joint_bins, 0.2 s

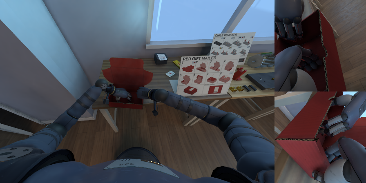R joints 49 31 -74 107 30 -48 -21, 527 -2 848, 61 -6 -79, 7 100 -2, 6, tips 16 36 124, 21 56 125, 4 57 125, -12 59 121, -28 59 109. L joints 24 34 -31 102 65 -75 -41, 477 138 817, 2 0 -100, -27 96 0, 56, tips 12 -14 124, 20 -85 125, 3 -84 125, -12 -85 122, -27 -87 109. Torso joints 700. Base. Head 5 52. Camera 122 6 1405, 62 5 -79, 9 -100 0

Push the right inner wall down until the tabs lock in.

115 127 130 129 87 137 133 0 128 128 128 128 128 128 128 129 128 128 128 128 128 128 128 128 128 128 128 128 128 128 152 128 128 128 128 128 128 128 128 128 128 128 128 128 128 128 128 128 128 128 128 128
